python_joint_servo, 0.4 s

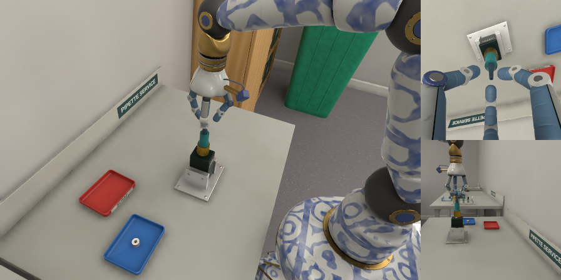R joints -9 16 -23 97 7 68 -58, 490 -70 1002, 0 1 -100, 74 67 1, 28, tips 0 -26 145, 17 10 143, -17 10 143. Torso joints 468. Base. Camera 319 432 1433, 21 -69 -69, -93 -37 9
arm.servo_j([-0.160, 0.281, -0.394, 1.698, 0.123, 1.185, -1.004])
arm.gripper.move(0.028)
arm.move_thumb(0.000, -0.026, 0.145)
arm.move_index(0.017, 0.010, 0.143)
arm.move_middle(-0.017, 0.010, 0.143)
torso.move(0.468)
base.move(0.000, 0.000, 0.000)

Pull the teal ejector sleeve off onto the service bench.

arm.servo_j([-0.182, 0.347, -0.422, 1.804, 0.173, 1.024, -0.742])
arm.gripper.move(0.023)
arm.move_thumb(0.000, -0.023, 0.146)
arm.move_index(0.017, 0.010, 0.145)
arm.move_middle(-0.017, 0.010, 0.145)
